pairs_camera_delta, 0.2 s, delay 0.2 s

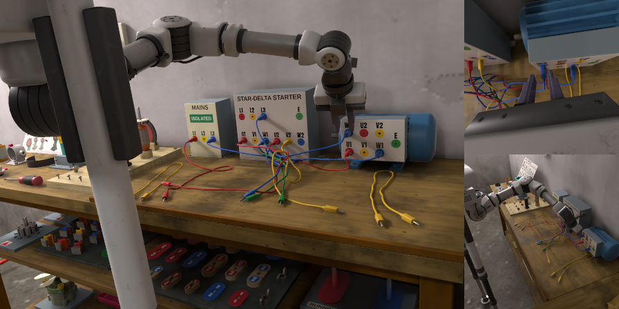R 281 -71 959, 31 66 69, 91 1 -42, 24. Base. Camera 343, -11 -96 -26

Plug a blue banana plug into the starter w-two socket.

position x=-40 y=-8 z=-32 rotation rx=-3.6 ry=-26.2 rz=-7.1 | base forward=+0 left=+0 turn_left=+0.0
